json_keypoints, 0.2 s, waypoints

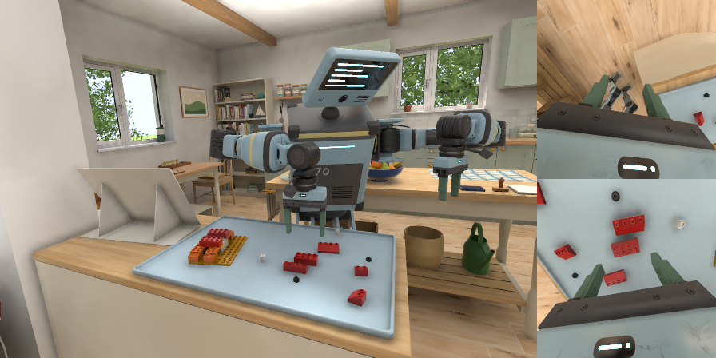R 550 -135 104, -1 -1 -100, -27 -96 1, 82. L 409 320 152, 1 1 -100, 57 -82 0, 60. Base. Camera 1280 -174 407, -98 -8 -21, -7 100 -5
{"right": {"points": [550.6, -134.0, 223.8, 563.3, -85.9, 103.3, 536.0, -184.2, 104.4]}, "left": {"points": [408.2, 318.5, 271.6, 431.8, 287.1, 151.5, 386.2, 352.4, 151.8]}, "base": [0.0, 0.0, 0.000]}

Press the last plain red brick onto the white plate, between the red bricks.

{"right": {"points": [550.4, -134.1, 189.8, 563.3, -85.9, 69.4, 536.0, -184.2, 70.3]}, "left": {"points": [408.3, 318.6, 271.6, 431.8, 287.2, 151.4, 386.3, 352.5, 151.8]}, "base": [-0.1, -0.1, 0.000]}
